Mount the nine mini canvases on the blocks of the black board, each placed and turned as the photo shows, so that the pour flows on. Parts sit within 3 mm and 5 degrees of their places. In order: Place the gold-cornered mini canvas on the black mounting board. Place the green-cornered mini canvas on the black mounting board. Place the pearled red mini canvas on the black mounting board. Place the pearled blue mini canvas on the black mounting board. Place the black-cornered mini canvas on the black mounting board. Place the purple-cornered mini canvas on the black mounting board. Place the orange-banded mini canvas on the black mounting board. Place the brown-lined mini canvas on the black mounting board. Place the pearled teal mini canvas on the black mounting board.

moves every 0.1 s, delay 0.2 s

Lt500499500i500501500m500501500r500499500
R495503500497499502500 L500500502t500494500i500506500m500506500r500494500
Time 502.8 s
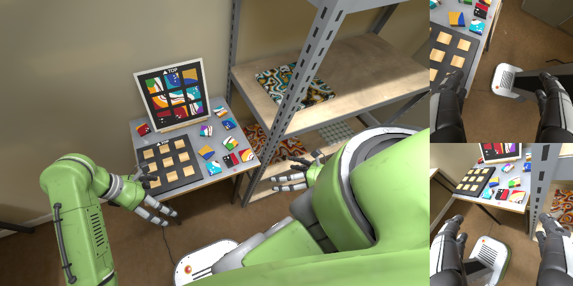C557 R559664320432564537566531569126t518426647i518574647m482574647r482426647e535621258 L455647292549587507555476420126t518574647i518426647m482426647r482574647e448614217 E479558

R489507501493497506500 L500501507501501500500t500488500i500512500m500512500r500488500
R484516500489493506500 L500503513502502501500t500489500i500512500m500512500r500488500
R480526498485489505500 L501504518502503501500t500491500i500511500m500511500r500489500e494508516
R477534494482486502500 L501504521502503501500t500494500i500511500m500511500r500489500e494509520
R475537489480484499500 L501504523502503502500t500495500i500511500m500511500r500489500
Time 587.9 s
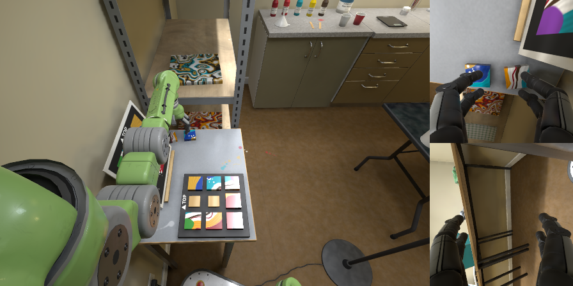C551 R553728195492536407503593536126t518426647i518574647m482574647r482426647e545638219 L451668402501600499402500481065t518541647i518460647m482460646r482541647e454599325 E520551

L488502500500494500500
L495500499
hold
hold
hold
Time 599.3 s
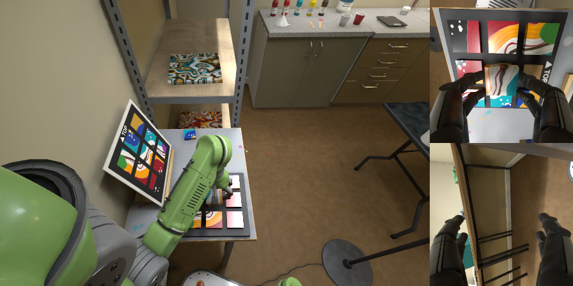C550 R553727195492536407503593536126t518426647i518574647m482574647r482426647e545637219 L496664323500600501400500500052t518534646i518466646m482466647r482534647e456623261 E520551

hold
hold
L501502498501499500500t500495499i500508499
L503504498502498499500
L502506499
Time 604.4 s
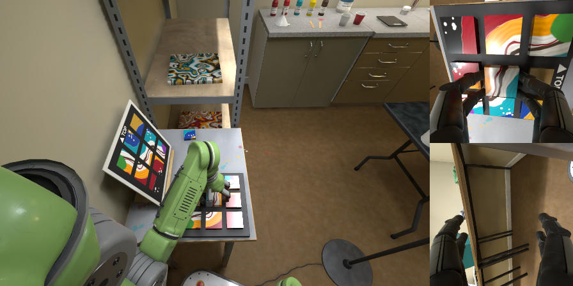C550 R553727195492536407503593536126t518426647i518574647m482574647r482426647e545637219 L495670323510599499401510501052t518534647i518466646m482466647r482534647e454628258 E520551

hold
hold
hold
L499506499502500500500m500509499
L499511499504500500500
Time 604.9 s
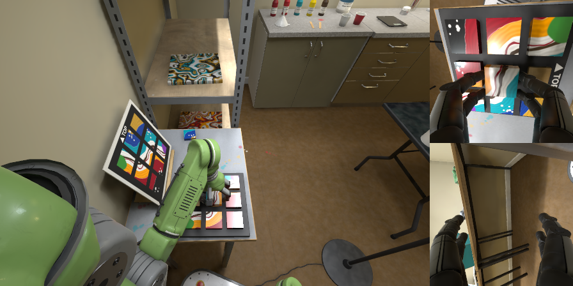C550 R553727195492536407503593536126t518426647i518574647m482574647r482426647e545637220 L496668323510599499401510501052t518534647i518466647m482466647r482534647e455627259 E520551

L499510499503500498500
L499507499501500495500
L498505500500500492500
L498503500500500491500r500491499
L498503500500500493500t500494499r500491498
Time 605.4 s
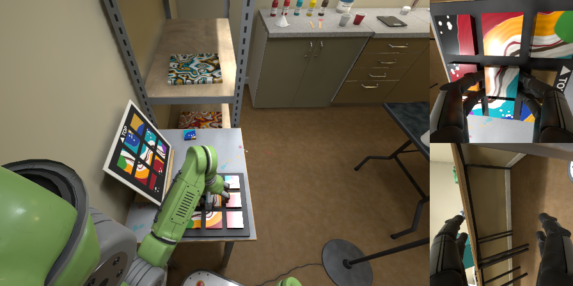C550 R553727195492536407503593536126t518426647i518574647m482574647r482426647e545637220 L495672323514599502401514502052t518534647i518466647m482466647r482534647e453631256 E520551

L499505500500500496500m500509498
hold
hold
L502502500500500504500t500495500
L503499500500500509500r500491499
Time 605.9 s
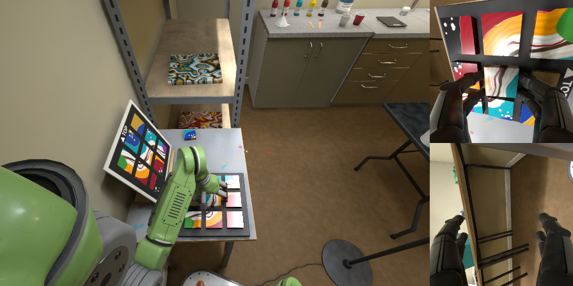C550 R553727195492536407503593536126t518426647i518574647m482574647r482426647e546637220 L495672324523597502403523502052t519533646i518466647m482466647r482534646e453632254 E520551

L502496500501500510500t500495500
L502492500501500508500
L501490499
L500490499500500501500
Li500509498
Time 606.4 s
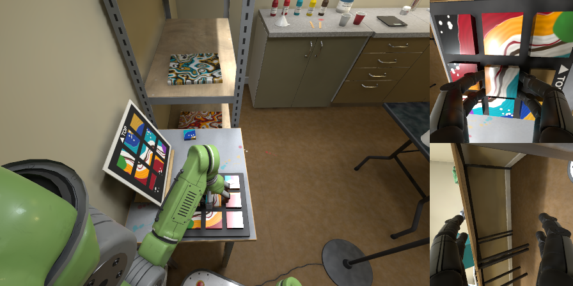C550 R553727195492536407503593536126t518426647i518574647m482574647r482426647e545637219 L495671323509600502400509502052t519534647i518466647m482466646r482534647e454629257 E520551

L500498500t500494499
hold
hold
Lm500508499
Lr500490499
L500499499
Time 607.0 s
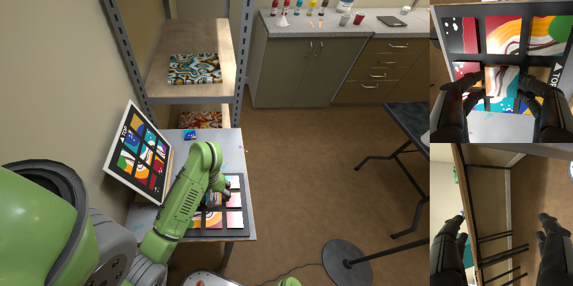C550 R553727195492536407503593536126t518426647i518574647m482574647r482426647e545637220 L495668323508600502400508502052t519535647i518466647m482466646r482534647e454628258 E520551

hold
L500500499r500489498
Lt500493498
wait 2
L499506500499501498500i500509498
L499511500498501495500
L499509500498501494500t500494499
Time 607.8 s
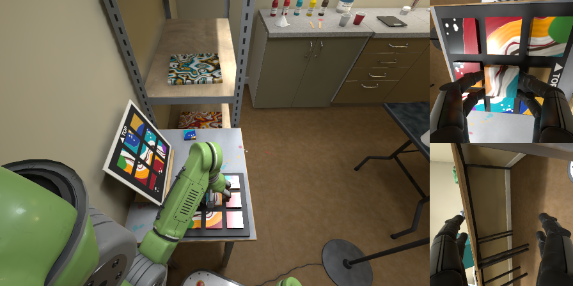C550 R553727195492536407503593536126t518426647i518574647m482574647r482426647e545637220 L496668323508600502400508502052t519534646i518466647m482466647r482534647e454628258 E520551

L499505500499500495500m500509499
L499504499500500497500
L500503499
L500502499500500499500
hold
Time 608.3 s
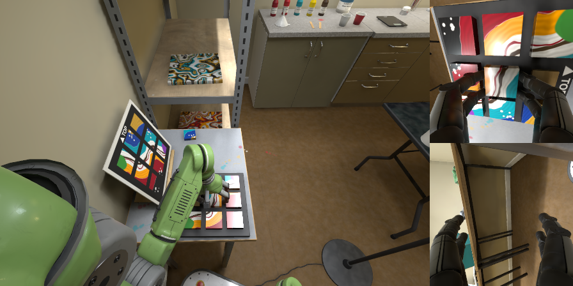C550 R553727195492536407503593536126t518426647i518574647m482574647r482426647e545637220 L496672323517599500401517503052t519534646i518466646m482466647r482534647e454631256 E520551

hold
Lt500494500i500509499
L499503499
Lr500490498
L500503499i500510499
L501503500
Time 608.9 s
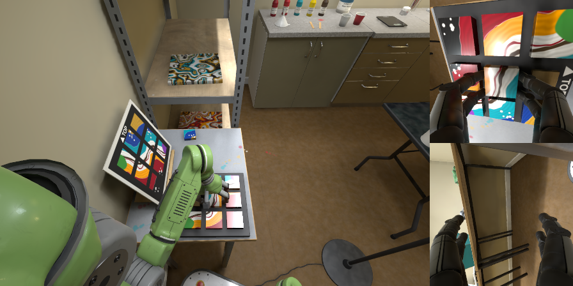C550 R553727195492536407503593536126t518426647i518574647m482574647r482426647e545637220 L495672323517598500402517503052t518534647i518466646m482466647r482534646e453631256 E520551

hold
hold
L501503499500500502500t499495499
L501504499500500503500
L501503500500500502500
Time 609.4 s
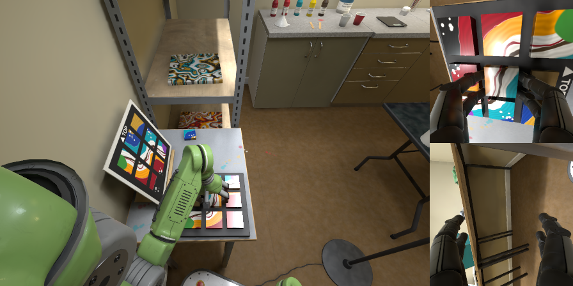C550 R553727195492536407503593536126t518426647i518574647m482574647r482426647e546637220 L495673323517599500401517502052t519534647i518466647m482466647r482534646e454631256 E520551

L501503500
Li500510498r500490499
Lt500495500
Lt500498500i500507498m500506499r500493499
Lt500501500i500504499m500503499r500496500
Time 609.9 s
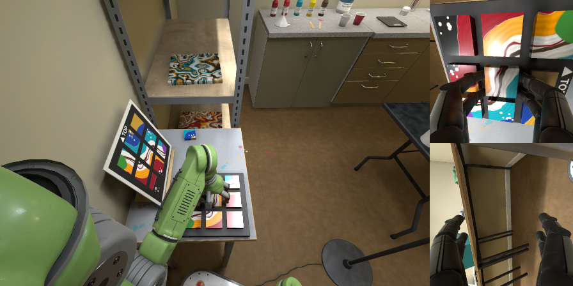C550 R553727195492536407503593536126t518426647i518574647m482574647r482426647e545637220 L496673323513599500401513502052t518534646i518466647m482466647r482534646e454631257 E520551

L499502500t500502500i500503499m500502499r500497500
Lt500503500i500502499m500501499r500497500
Lt500503500i500501499m500501500r500498500
Lt500503500m500501500r500499500
Lt500503500i500499500m500499500
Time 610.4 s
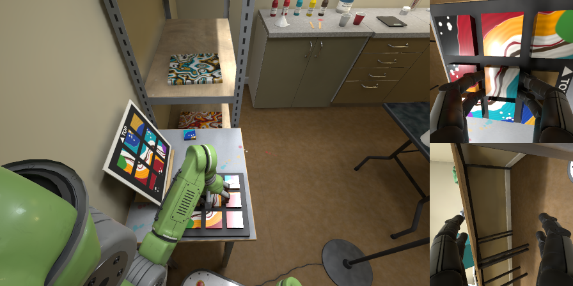C550 R553727195492536407503593536126t518426647i518574647m482574647r482426647e545637220 L495673323513599500401513502054t518536646i518466646m482465646r482535646e454631257 E520551

Lt500504500m500499500r500501500
Li500499500m500498500
Lt500504501i500498501m500498501r500502501
Lt500505501i500497501m500497501r500502501
Lr500503501
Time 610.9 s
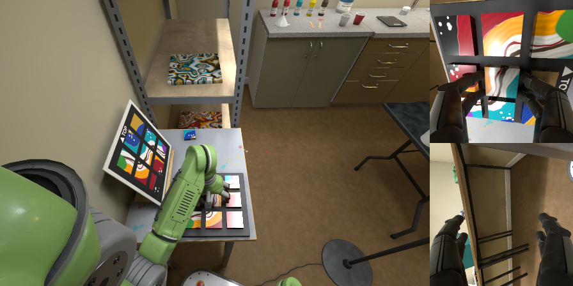C550 R553727195492536407503593536126t518426647i518574647m482574647r482426647e545637220 L495673323513599500401513502056t518537646i518464646m482464646r482535646e454631257 E520551

Li500498500m500497500r500504501
L499500499t500505501
L499498499i500498500m500496500r500505501
L500495500r500504500
L500490501t500499500r500501500
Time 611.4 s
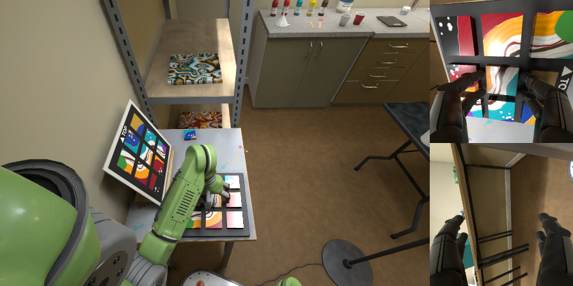C550 R553727195492536407503593536126t518426647i518574647m482574647r482426647e545637220 L495673323514599500401514502063t518541647i518462647m482463647r482537647e454631257 E520551

L498486503t500497499m500500499
L496483508
L493484521500499501500m500501500
L489488534500498502500r500499499
L485492543500497502500
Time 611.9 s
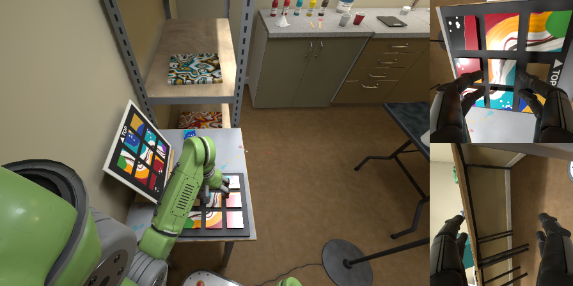C550 R553727195492536407503593536126t518426647i518574647m482574647r482426647e545637220 L494666326514599500401514502062t518539647i518461647m482461646r482540647e455628259 E520551

L484494546500497502500
L484495547500498503500
L483496547501498503500
L483497547501497503500
L483498547501497502500
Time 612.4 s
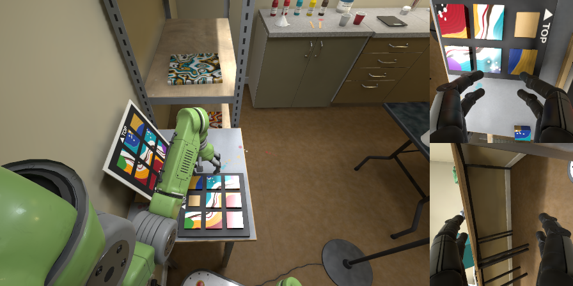C550 R553727195492536407503593536126t518426647i518574647m482574647r482426647e545637219 L486662350509600499400509498062t518539646i518461647m482461647r482539646e460623278 E520551

L483500547501497502500
L484501547501497503500
L484501547501497503500
L484502547501497502500e499481540
L484504547502498502500
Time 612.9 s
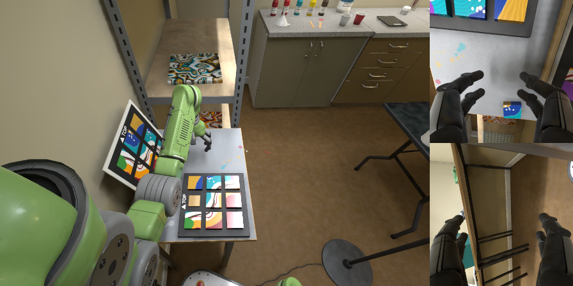C551 R553727195492536407503593536126t518426647i518574647m482574647r482426647e545637219 L477662377505600499400505492062t518539646i518461647m482461647r482539646e462617301 E520551

L484506545502498502500
L486507540501497502500
L489508533501498502500
L493509522502499501500
L497509512502499501500
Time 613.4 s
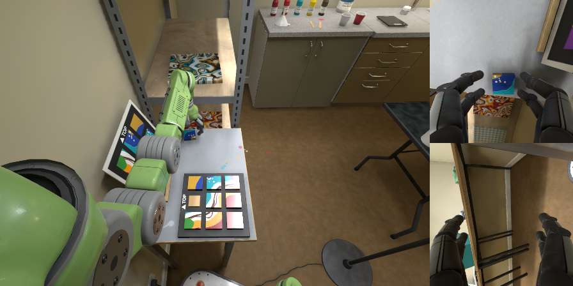C551 R553727195492536407503593536126t518426647i518574647m482574647r482426647e545637219 L468666401501600498401501487062t518539646i518461647m482461647r482539646e461605323 E520551

L499506504
hold
hold
hold
hold
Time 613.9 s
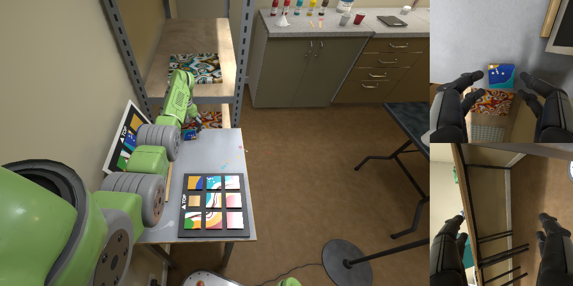C551 R553727195492536407503593536126t518426647i518574647m482574647r482426647e545637219 L467669406500600499401500487062t518539646i518461647m482461647r482539646e460601329 E520551

hold
L500510499t500502500i500498500m500498500r500502500
L500519499
L500518499
L501512499
L500507499
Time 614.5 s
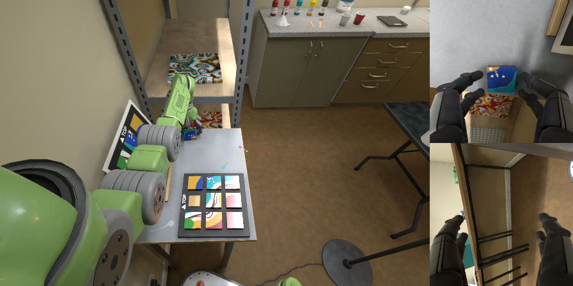C551 R553727195492536407503593536126t518426647i518574647m482574647r482426647e545637219 L467675406500600499401500487064t518540646i518460647m482460647r482540646e460602330 E520551

L500504498
L500501499
hold
hold
hold
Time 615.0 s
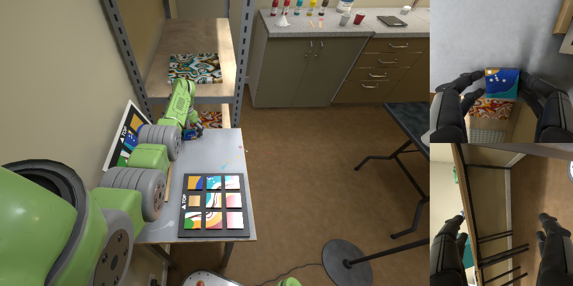C551 R553727195492536407503593536126t518426647i518574647m482574647r482426647e545637219 L467678406500600500401500487065t518541646i518460647m482459647r482540646e460602330 E520551

hold
L500499498
L500498498
L500498498
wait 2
Lt500497500i500503500m500503500r500497500
Lt500495500i500505500m500505500r500495500
Lt500495500
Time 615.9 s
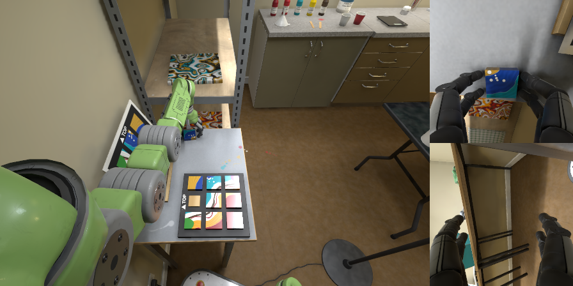C551 R553727195492536407503593536126t518426647i518574647m482574647r482426647e545637219 L467678406500600500401500487065t518541646i518460647m482459647r482540646e460602330 E520551

Lt500499500i500501500m500501500r500499500
Lt500490499i500514498m500514498r500486498
Lt500498500i500502500m500502500r500498500
Lt500492499i500511498m500512498r500489499
Lt500484496i500523494m500523494r500477494
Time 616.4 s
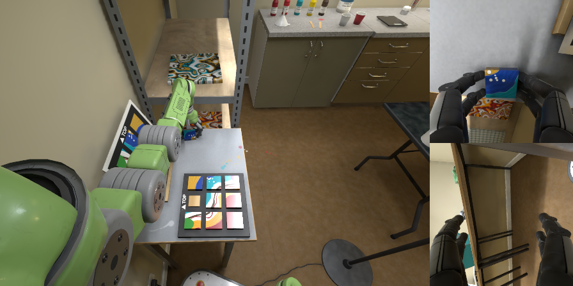C551 R553727195492536407503593536126t518426647i518574647m482574647r482426647e545637219 L467678406500600500401500487052t518534646i518466646m482466646r482534646e460602330 E520551

Lt500483495i500525493m500526493r500475493
L500497498t500488497i500518496m500518496r500482496
L500493498t500492499i500513498m500513498r500487498
L500486495500504500500t500495500i500509499m500509499r500491499
L501481490500511500500t500497499i500506499m500506499r500494499
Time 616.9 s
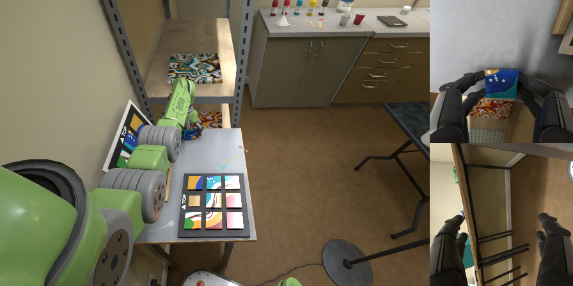C551 R553727195492536407503593536126t518426647i518574647m482574647r482426647e545637219 L467677405500600500401500487051t518533646i518467646m482466646r482533646e460602330 E520551

L502482478500524500500t500497499i500504499m500504499r500496499
L502486468500536500500t500498500i500503500m500503500r500497500
L502490462499544500500t500497499i500505499m500505499r500495499
L503491460499548500500t500493499i500510498m500510498r500490498
L505493459499549500500t500492499i500511498m500511498r500488498
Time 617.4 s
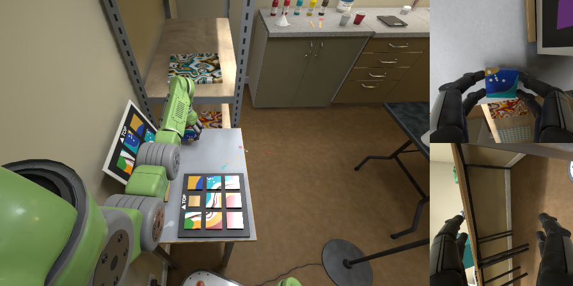C551 R553727194492536407503593536126t518426647i518574647m482574647r482426647e545637219 L467669395500600501404500529053t518535646i518466646m482465647r482534646e460609320 E520551

Re500501501 L506495460499550500500m500511498e500502465
L507496462499550500500t500493499r500490499
L508496464499550500500t500495499i500508499m500508499r500492499
L509497467499550501500t500496499i500506499m500506499r500494499
L511497469499550500500t500497499i500505499m500505499r500495499
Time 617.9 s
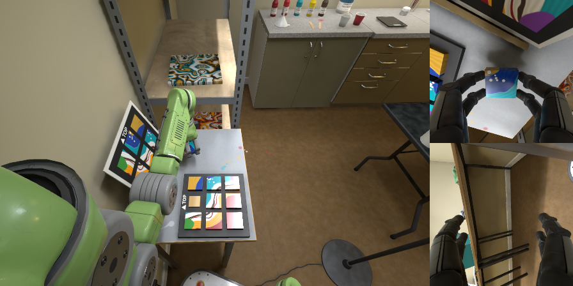C550 R553728195492536407503593536126t518426647i518574647m482574647r482426647e545638219 L470667374500600501466500594052t518534646i518466646m482466646r482534646e460614300 E520551

L513498470499549500500t500498500i500504500m500504500
L513498472500549500500t500496499i500506499m500506499r500494499
L513498473499549500500t500494499i500509499m500509499r500490499e500504479
L513499473499549500500t500493498i500511498m500511498r500489498e500510480
L513499471499549500500t500493499r500490498e499510478
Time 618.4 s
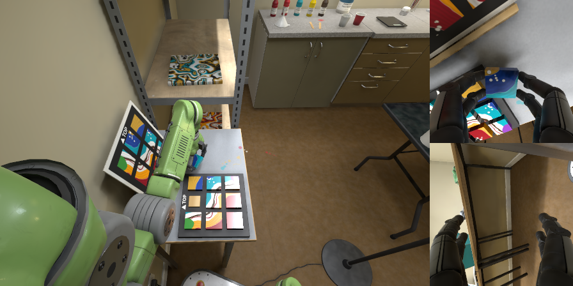C550 R553728195492536407503593536126t518426647i518574647m482574647r482426647e545638219 L477665358500600501557500582052t518534646i518466646m482466646r482534646e460612285 E520551

L510499467500548500500t500494500i500509499m500509499r500491499e497509474
L505501457500542500500t500495500i500508499m500508499r500492499e492509465
Re500499500 L499502449499533500500t500496499i500507499m500507499r500493499e488509457
L494503450499519500500t500497499i500505499m500505499r500495499
L491505457t500498499i500503499m500504499r500496499
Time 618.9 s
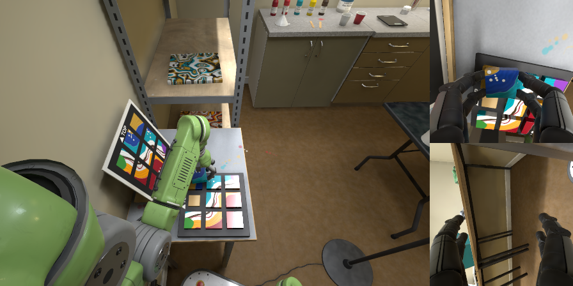C551 R553726195492536407503593536126t518426647i518574647m482574647r482426647e545636218 L481664339500600501599500511052t518534647i518466646m482466646r482534646e458616269 E520551

L492506470i500504500
L494507481t500495499i500507499m500507499r500492499
L497505491499500500500t500492499i500512498m500512498r500488498
Lt500490498i500514497m500514497r500486497
Lt500491499i500513498m500513498
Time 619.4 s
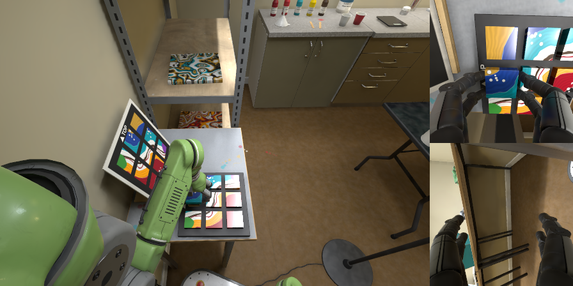C550 R553726195492536407503593536126t518426647i518574647m482574647r482426647e545636219 L478666322500600500600500500052t518534646i518466646m482466646r482534646e452618251 E520551

Lt500493499i500510498m500510498r500489498
Lt500495499i500508499m500508499r500492499
Lt500496499i500506499m500506499r500494499
L500500500t500497500i500505500m500505500r500495500
L500501501t500497500i500504500m500504500
Lt500496499i500506499m500506499r500493499
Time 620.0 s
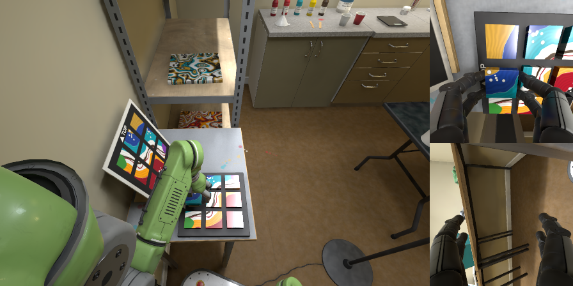C550 R553726195492536407503593536126t518426647i518574647m482574647r482426647e545636219 L478666322500600500600500500052t518534646i518466646m482466646r482534646e452618251 E520551

Li500507499m500507499
Lt500496499
Li500506499m500506499r500494499
Li500507499m500507499r500493499
Lm500508499
Lt500495500
hold
Lt500495499m500507499
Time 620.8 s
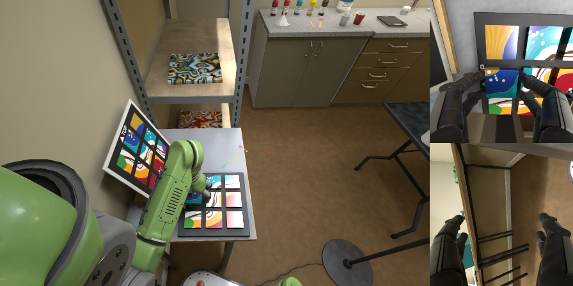C550 R553726195492536407503593536126t518426647i518574647m482574647r482426647e545636219 L478667322500600500600500500052t518534646i518466646m482466646r482534646e452619251 E520551

L500500499t500497499i500505499m500505499r500494499
L499504498499500499500t500498499i500504499m500504499r500496499
L498510498499499498500
L498511498500499496500t500496499i500506499m500506499r500494498
L499509499500500495500t500493499i500510499m500511499r500489498
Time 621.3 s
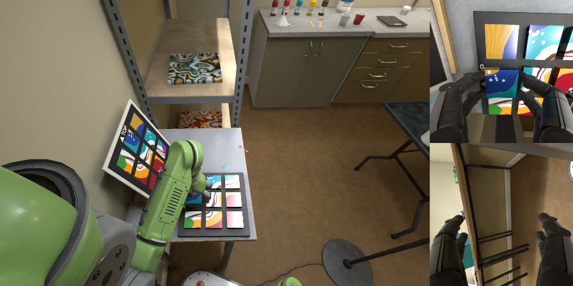C550 R553726195492536407503593536126t518426647i518574647m482574647r482426647e545636219 L478667321501600499600499500053t518534646i518466646m482466646r482534646e452619251 E520551

L498505500500500493500t500490498i500514497m500514497r500486497
L497502500500500492500t500491499i500513498m500514498
L500500500500500500500t500493499i500511498m500511498r500488498
hold
hold
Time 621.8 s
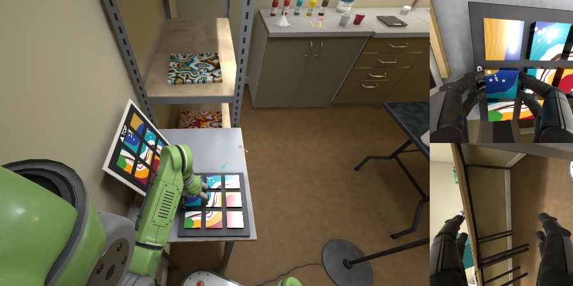C550 R553726195492536407503593536126t518426647i518574647m482574647r482426647e545636219 L477672321511599499599489500051t518534646i518466646m482466646r482534646e452622248 E520551

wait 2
Lr500489498
Lt500497499i500505499m500505499r500495499
L500499500t500501500i500499500m500499500r500500501
Lr500501500
Lt500502500i500498500m500498500r500502500
Lt500502500i500498500m500498500
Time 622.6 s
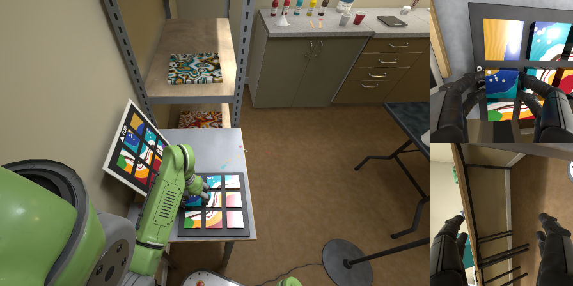C550 R553726195492536407503593536126t518426647i518574647m482574647r482426647e545636219 L477671321508600499600492500054t518535646i518465646m482465646r482535646e452621249 E520551

Lt500503500i500497500m500497500r500503500
hold
Li500498500m500498500
L499498499e500503500
L499496499e500504501
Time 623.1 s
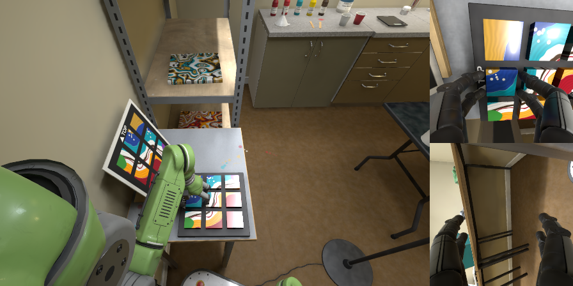C550 R553726195492536407503593536126t518426647i518574647m482574647r482426647e545636219 L477671321508600499600492500060t518538646i518462646m482462646r482538646e452621249 E520551

L500494500e500501502
L501491500e500497502
L503487500e500495503
L504482501
L514479502e502496510
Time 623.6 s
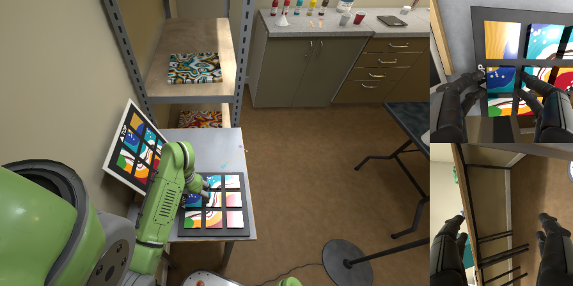C550 R553726195492536407503593536126t518426647i518574647m482574647r482426647e545636219 L478668321508600499600492500061t518538646i518462646m482462646r482538646e452621249 E520551

L527478503e504498518
L538480506
L544483507
L548485508
L549488508
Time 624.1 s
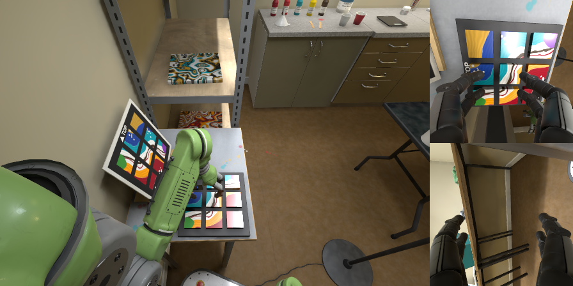C550 R553726195492536407503593536126t518426647i518574647m482574647r482426647e545636219 L491657323508600499600492500061t518538646i518462646m482462646r482538646e454619257 E520551

L549488509
L549489510
L542487514
L530485520
L505486522
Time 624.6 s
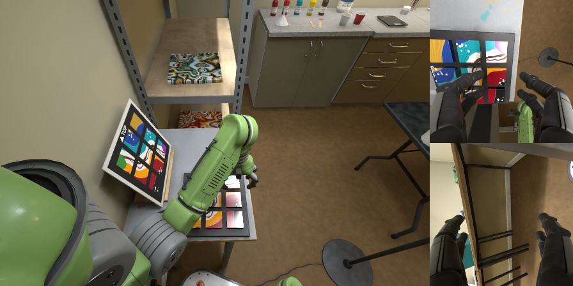C550 R553726195492536407503593536126t518426647i518574647m482574647r482426647e545636219 L518650328507600498600493500061t518538646i518462646m482462646r482538646e466616272 E520551

L473491520
L453494515
L448495512
L449496512e484498496
L450498514e486500499
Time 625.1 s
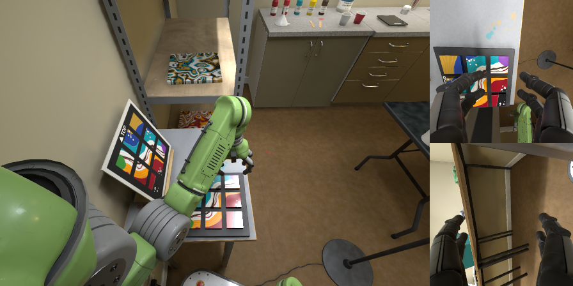C551 R553726195492536407503593536126t518426647i518574647m482574647r482426647e545636218 L510645338509600499600491500061t518538646i518462646m482462646r482538646e468610278 E520551

L457500517e490499503
L467501520e494498509
L480503519
L493506514
L499505508
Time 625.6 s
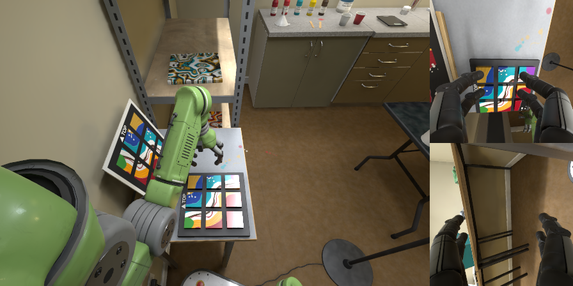C550 R553726195492536407503593536126t518426647i518574647m482574647r482426647e545636219 L487644348509600499600491500061t518538646i518462646m482462646r482538646e461609279 E520551

hold
hold
L500499499
hold
hold
